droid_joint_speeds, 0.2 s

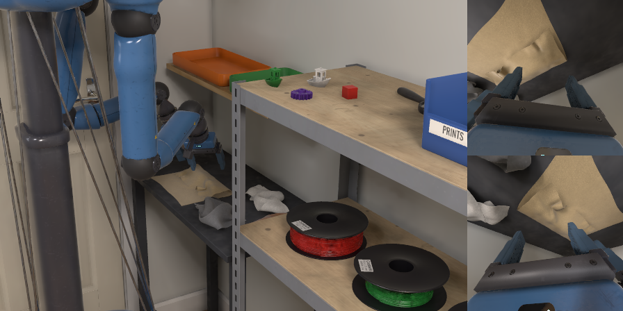R joints -39 -8 112 -3 -79 -10, 397 26 101, 36 23 -91, -73 67 -12, 86. L joints -3 -20 122 5 -80 -44, 396 182 101, 38 -10 -92, 69 70 21, 86. Torso joints 723. Base. Camera -527 -1724 899, 47 81 -36, 86 -50 0

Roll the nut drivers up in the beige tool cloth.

[0.14, 0.19, -0.19, 0.20, -0.23, -0.71, 0.09, 0.01, 0.24, -0.19, 0.02, -0.34, -0.66, 0.08, 0.000, 0.000, 0.000, 0.00]
